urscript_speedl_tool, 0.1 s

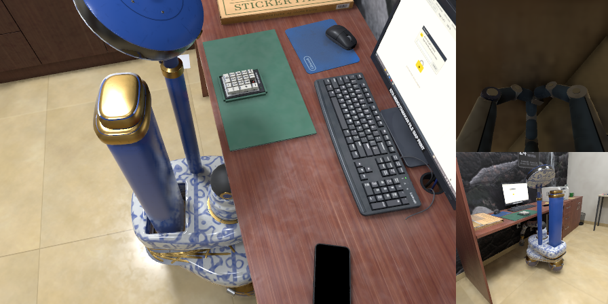R 528 1659 552, 14 99 3, 97 -14 20, 6, tips 0 -7 132, 12 6 133, -12 6 132. Base. Camera 1672, -4 85 52, 100 4 0

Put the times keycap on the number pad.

speedl(in_tool([-0.005, -0.018, 0.000, 0.00, 0.00, 0.00]), a=5)
rq_move(255)
set_thumb([0.000, 0.000, 0.000])
set_index([0.000, 0.000, 0.000])
set_middle([0.000, 0.000, 0.000])
set_base([0.000, 0.000, 0.00])
